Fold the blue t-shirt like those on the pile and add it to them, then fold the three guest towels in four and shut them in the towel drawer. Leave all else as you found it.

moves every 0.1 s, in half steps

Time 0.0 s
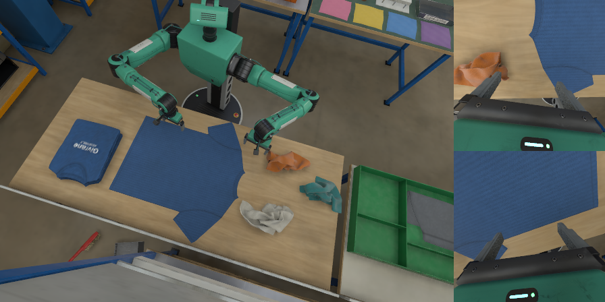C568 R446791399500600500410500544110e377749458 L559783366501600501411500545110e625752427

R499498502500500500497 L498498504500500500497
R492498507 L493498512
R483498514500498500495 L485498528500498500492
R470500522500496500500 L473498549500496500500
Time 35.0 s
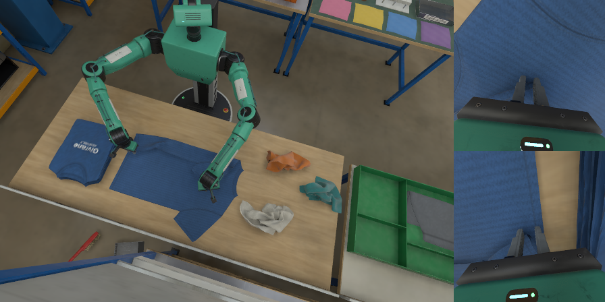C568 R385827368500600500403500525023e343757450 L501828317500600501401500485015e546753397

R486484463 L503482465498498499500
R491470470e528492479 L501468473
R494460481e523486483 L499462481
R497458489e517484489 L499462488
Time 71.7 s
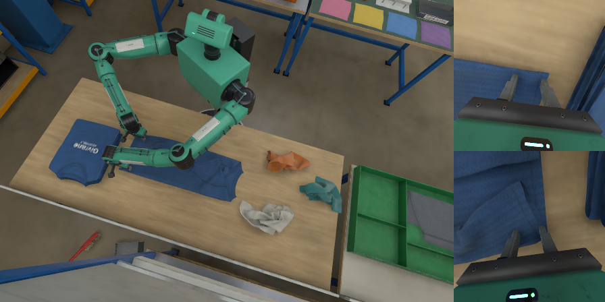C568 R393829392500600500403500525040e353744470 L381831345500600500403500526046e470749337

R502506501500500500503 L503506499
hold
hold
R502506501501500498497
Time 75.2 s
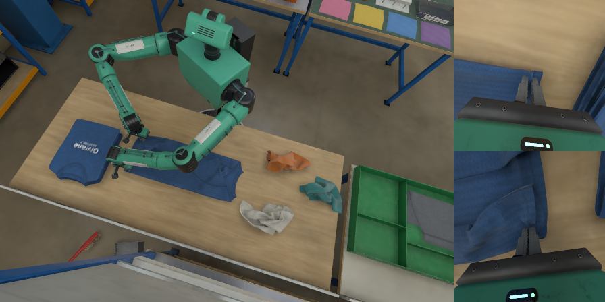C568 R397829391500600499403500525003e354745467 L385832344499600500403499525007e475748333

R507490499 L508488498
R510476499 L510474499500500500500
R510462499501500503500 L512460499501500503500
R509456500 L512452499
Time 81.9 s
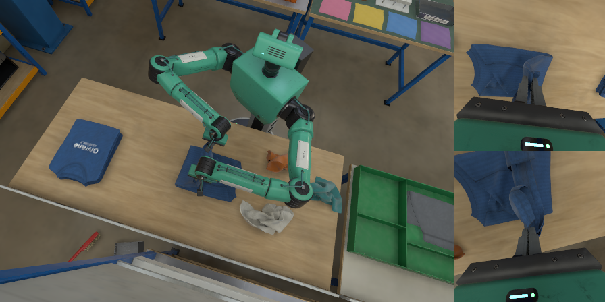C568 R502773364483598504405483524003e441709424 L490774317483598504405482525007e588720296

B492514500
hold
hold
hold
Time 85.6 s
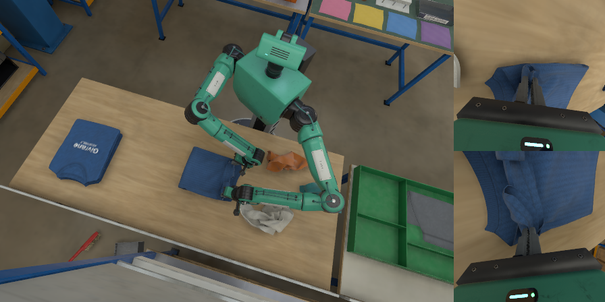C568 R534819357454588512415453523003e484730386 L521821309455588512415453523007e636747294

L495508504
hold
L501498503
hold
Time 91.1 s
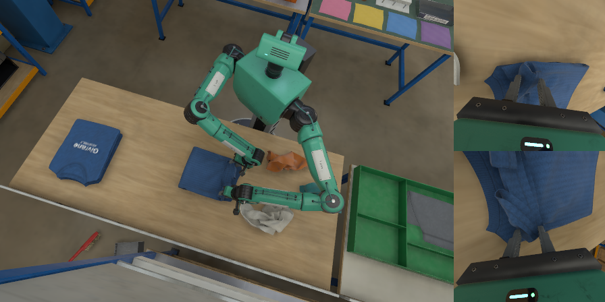C568 R534817355456589511414454523035e483730387 L521819310456589512414455523034e635746294

R497448489497500485494 L504446518496500486496
R488454496495500479495 L493454517495500479500
R478466504494500474494 L480466512494500474494
R458478511492500473500 L458478514493500471500
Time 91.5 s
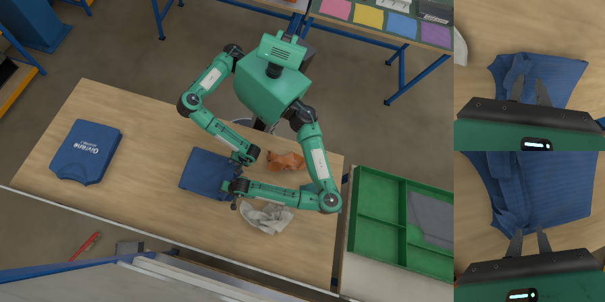C568 R531808354470595508408469524025e472725393 L520810313470595508408468524024e626740292

R444488515492500473494 L445486518491500470494
R440500518492500473500 L441498520492500473500
R442512519494500474494 L442510519493500476495
R449530518494500477500 L448528517494498478500e393496513
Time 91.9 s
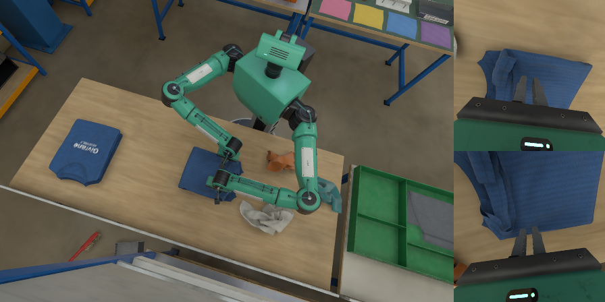C568 R519808357490599502404490525013e452729408 L507810316490599503404490525013e602737291

R458544514494500481500e446540553 L456544515494500481500
R476554507497500489500e475518525 L477552508497500489500e442524510
R494556503e493536505 L496556503497500496500e473532504
R509550500500500500500e500548496 L510552499e493532501
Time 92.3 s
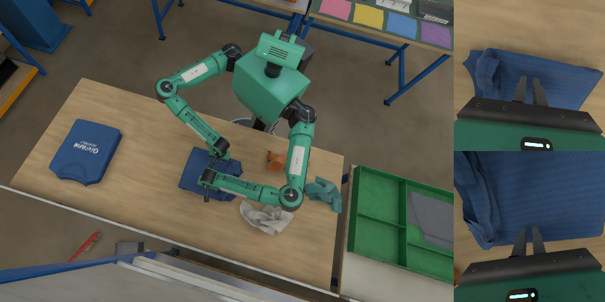C568 R512818359499600500403499525013e445737414 L501819318500600500403500525013e588740294

R510534499e505532491 L511534497500500500500
R514518499e511514488 L515518497
R522506496498500499497 L522506496
R535502494 L532502495
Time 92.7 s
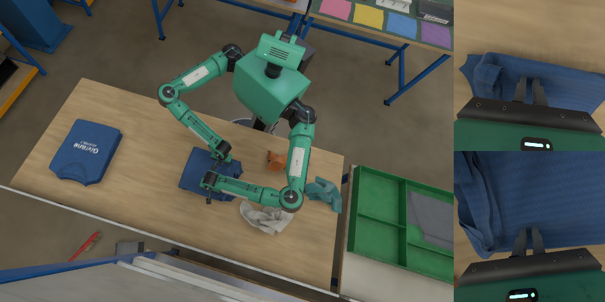C568 R516825358500600500403500525009e447741412 L505826317500600500403500525013e591742293

R543504492500500500503 L543504492
R549504490 L550504488500500500497
R554504488 L552504487
R554502488 L554502488
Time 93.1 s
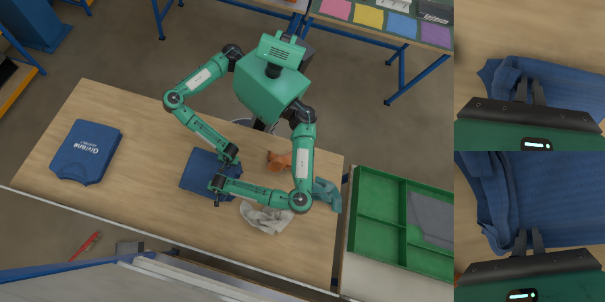C568 R526826355500600500403500525012e454743405 L515827314500600500403500525009e601743291

R554502488 L554502488
R554502488e540504467 L551500489e545494497
R554502488 L551500489
R554500488 L554500488498500499503
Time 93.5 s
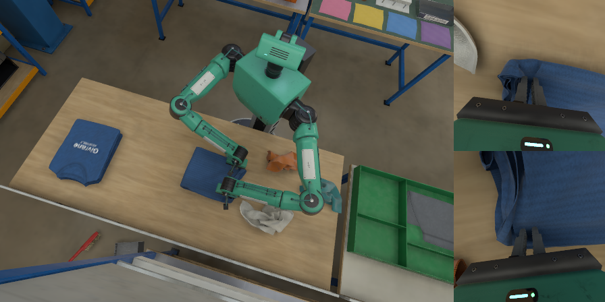C568 R537826352500600500403500525012e463744398 L525828312500600500403500525009e613742291

R554500488 L556502489
R554500488 L554500488500500500500
R551496489 L551498489
R538484493 L539484491
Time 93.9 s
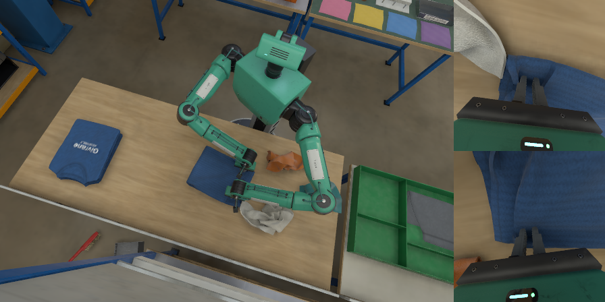C568 R548827349500600500403500525012e472746392 L537828309499600500403499525012e625742292

R524470497500500500503 L525470495
R509456500 L508456502500500500503
R499448502e496468500 L498448504e502474501
R493448505 L494446503e500474500
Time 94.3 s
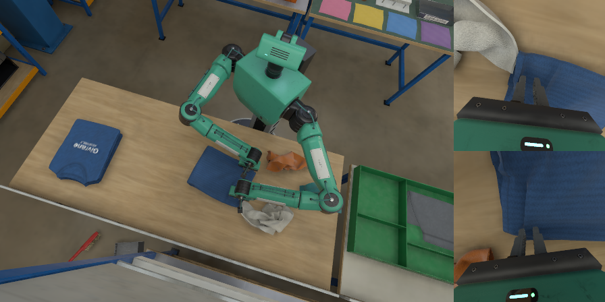C568 R553818348500600500403500525015e474742391 L541820307499600500403499525015e630738293

R493452505 L494450503
R495462504 L495460504
R495472504500500500503 L493470505500500500503
R483478511 L482478508
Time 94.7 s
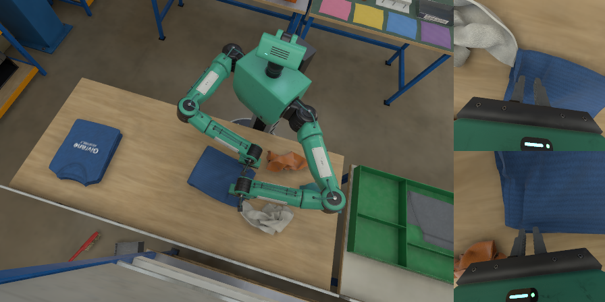C568 R552810349500600500403500525015e472737392 L540812308499600500403499525018e630735293

R469480520500500500505 L467480510501500498504
R453478529 L448478513
R438474535500500500505 L434474517498500499506
R427474538 L422472519e418482496
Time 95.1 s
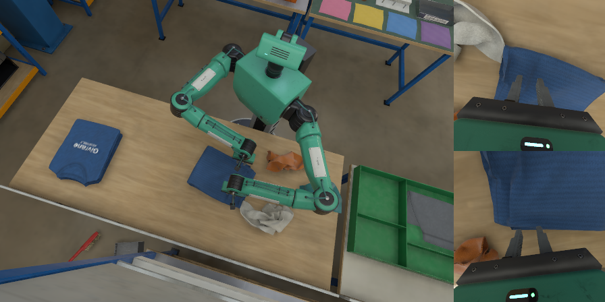C568 R541805354500600500403500525028e462734398 L529807310500600500403500525028e619733291

R422476540500500500506 L418472522500500500505e413482501
R417478539 L413476521e411490504
R415482536500500500503 L412484523499500502504e409498508
R415490531 L411490525499500502500e409498512
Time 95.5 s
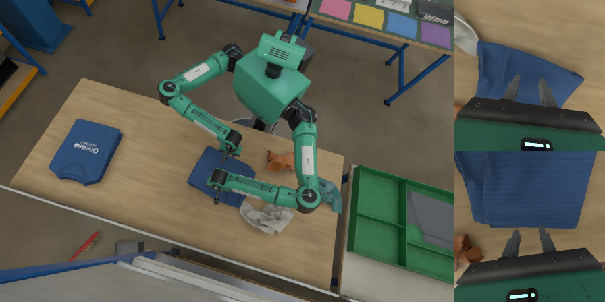C568 R524801362500600499403500525037e448731412 L511803314500600500403500525037e600730292

R412498528 L412496528e409500517
R411500527 L412498528
R411502527500500500503 L411500525499500502503
R411506527e458500573 L411504525
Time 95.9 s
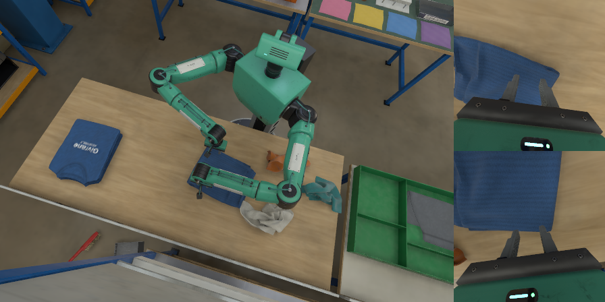C568 R504801367500600499403500525040e436731428 L491803319500600500403500525040e580731296

R411506527 L411506527
R411508525 L412510528
R416516525502500501504 L416514525500500500503e414512545
R427526522 L428526520
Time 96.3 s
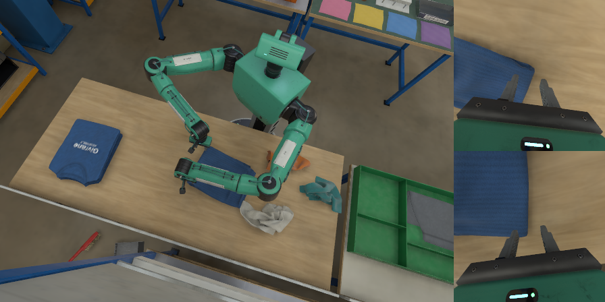C568 R487803372500600500403500525044e429732444 L474805324500600500403500525043e561734305

R441536516499500502500 L441534516
R463540510 L465540510
R484536505 L484536505
R496520503 L496520500
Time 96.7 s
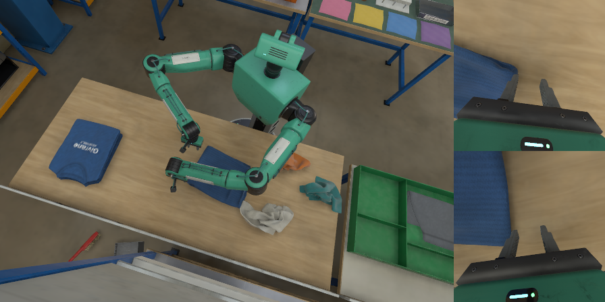C568 R475812375500600500403500525044e426737450 L462814327501600500403501525043e552739310

hold
L504498502
L504498502
hold
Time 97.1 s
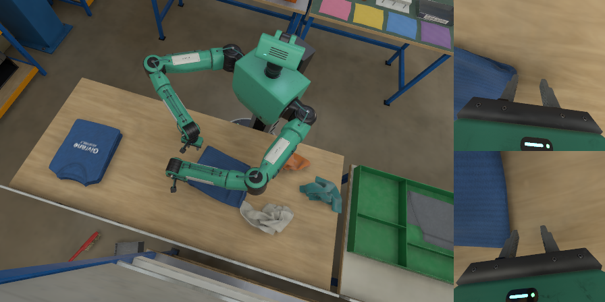C568 R475813375500600500403500525044e426738450 L462815327500600500403500525043e552740310

hold
R501498498 L503498499
R502498496e502492492 L504498497
Re504494493
hold
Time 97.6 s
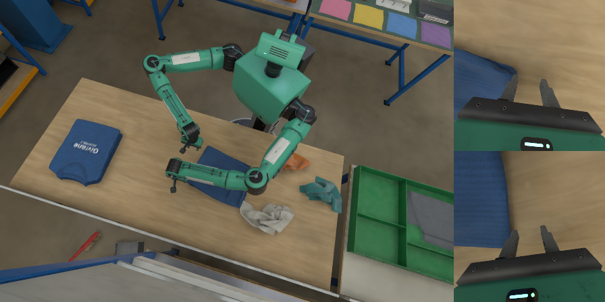C568 R475813374500600500403500525044e426736449 L462814326500600500403500525043e552739310

L502500501
hold
R510500503 L507500504
R521500502500502500500 L515500506499502502500
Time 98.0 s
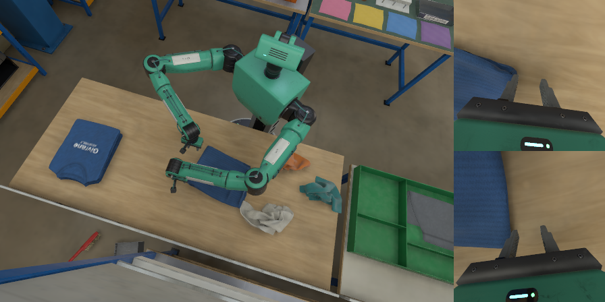C568 R475813374500600500403500525044e426736449 L462815326500600500403500525043e553740310

R536500501500504500500 L526500507499504502500
R547500501500506500500 L535500510500506500500
R556502501500508500500 L543502514501508498500
R561504501500510500500 L544504515500510500500
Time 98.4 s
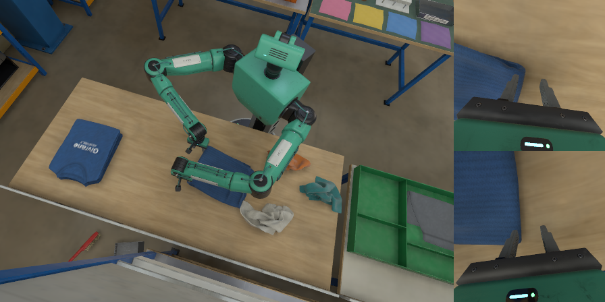C568 R485813375500600500404500530044e428737444 L469815329500600500404500529043e558740306

R563510502500512500497 L544510515500512500500
R559520500500516500500 L543520514500516500500
R543532500500514500500e514518466 L531532510500514500500e515514490
R521544502e504510484 L515542506e500518500
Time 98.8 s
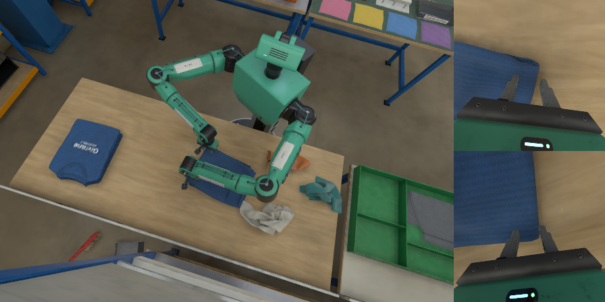C568 R497818375499600500408500539041e432740436 L477820331499600500408499539043e564741303

R505544503e504528493 L504544502e496512503
R499536502e501532498 L501538503e490524506
R500522500 L499522502
L502508501500500500497
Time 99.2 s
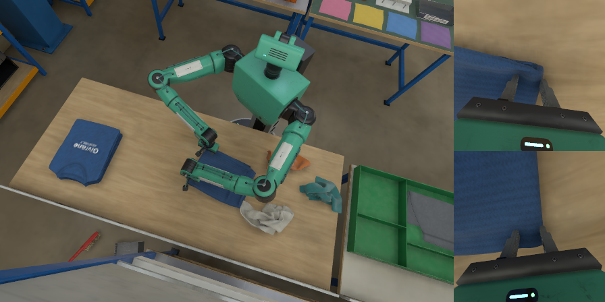C568 R497826375500600500408500540041e432745434 L478828332500600500408500539043e563745303

R502500501 L502498501500500500508
hold
hold
hold
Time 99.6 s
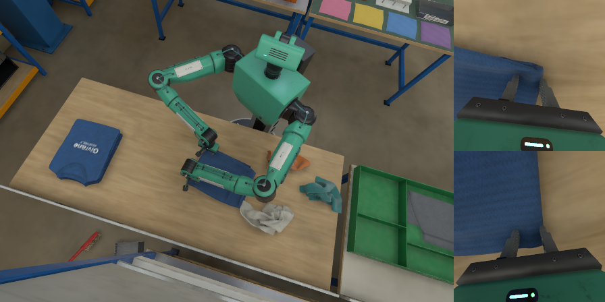C568 R497826375500600500408500540041e432745434 L478828332500600500408500539041e563745304

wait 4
R501500503 L501498503
hold
hold
hold
L502500501
R502502501 L502504501
R502504501 L502506501
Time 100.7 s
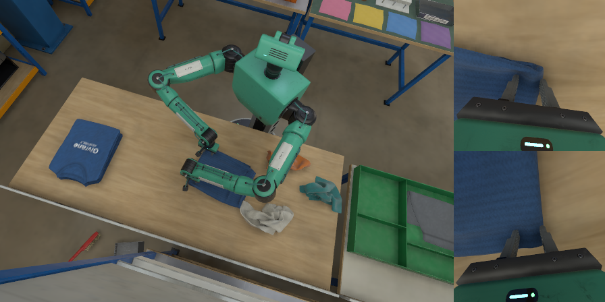C568 R497827375500600500408500540041e432745434 L478829332500600500408500539041e563745304

R501504503 L502508501
R501504503 L502508501
R502506501 L501506503
R502506501 L502504501
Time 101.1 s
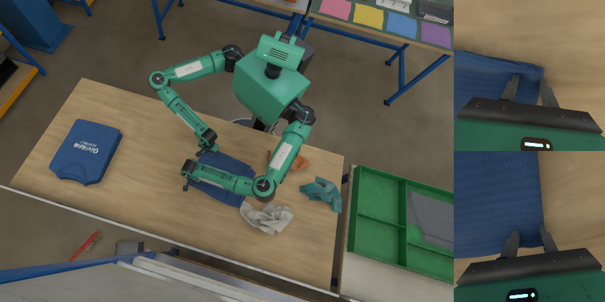C568 R497828375500600500408500540041e432746434 L478830332500600500408500539041e562746304

R502504501 L502504501
R502504501 L502504501
L502504501
R501504503 L502504501
L502506501
R502506501
hold
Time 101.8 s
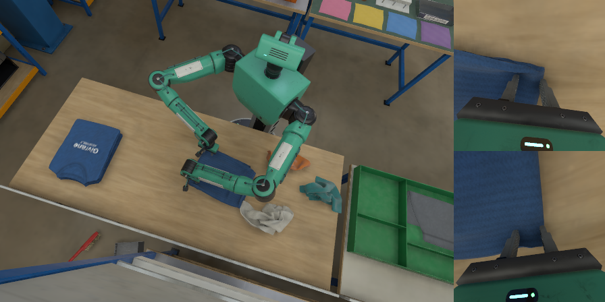C568 R497828375500600500408500540041e432746434 L478831332500600500408500540041e562747304

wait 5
R502504501500500500495 L502506501500500500494
R504506502 L503506499
R504506500500500500490 L504506500502500501490
R504504500 L504504500
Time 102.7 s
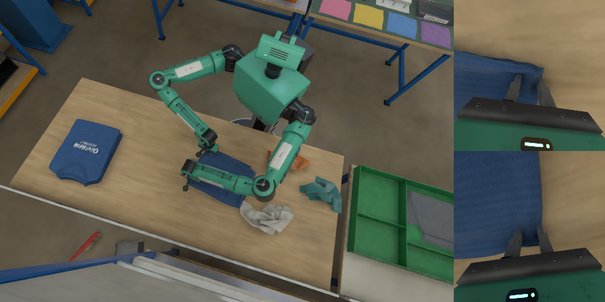C568 R497828375500600499408500540031e432747434 L478831332500600500408500540032e562747304

R504506500502500501495 L505506498502500501493
R506506501
R506504501500500500494 L505506498500500500494
R506506501 L505506498
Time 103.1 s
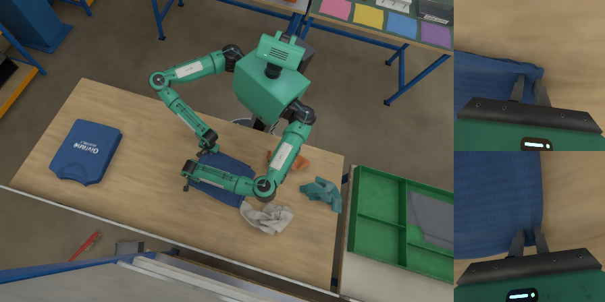C568 R498828374499600500408499540021e433746433 L478830331500600500408500540021e563747303

R506506501501500498494 L505506498500500500494
L507506499
R507506499501500498494 L507506499500500500494
L508506498
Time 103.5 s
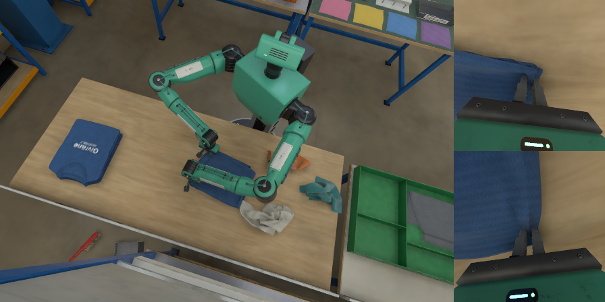C568 R498828374499600500408499540011e433747433 L479830331500600500408500540011e564747303

R509504500500500500495 L506506497500500500494
R508504502500500500495 L506506497500500500494
R506506501
L505506498
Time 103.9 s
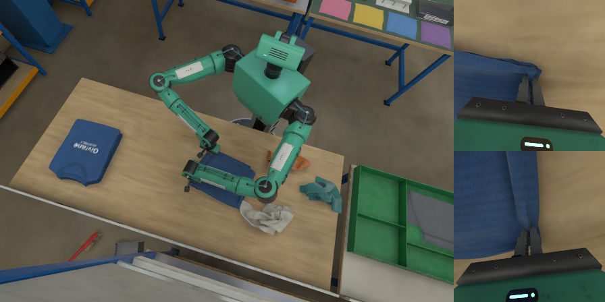C568 R499828374499600500408499540005e433747432 L479830331499600500408499540005e564747303

hold
R504504502501500498490 L505506498499500497490
hold
R503506504
hold
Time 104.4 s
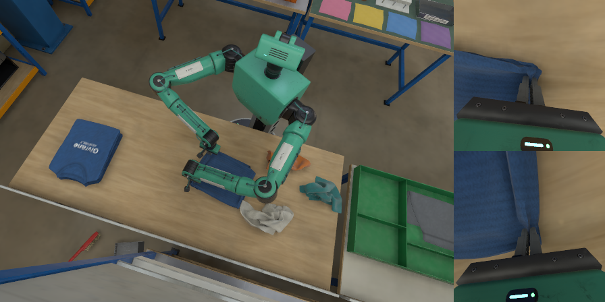C568 R499828374500600500408500540004e433747432 L479830331500600500408500540005e564747303

hold
R504506502500498500500
R504504502
R504498502 L504500497
R504488502 L505490498
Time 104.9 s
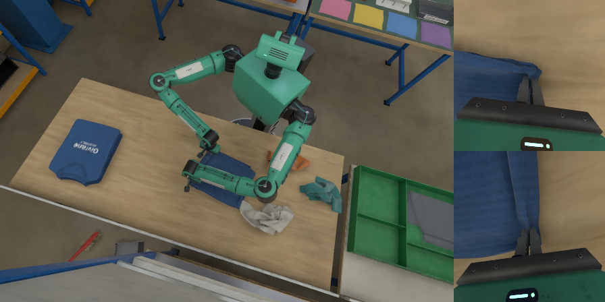C568 R499828374499600500408500539004e433747432 L480830331500600500408500540005e564747303

R503476504 L504476500
R503466504 L502464501
R504460502 L502460501
R502460501 L502460501
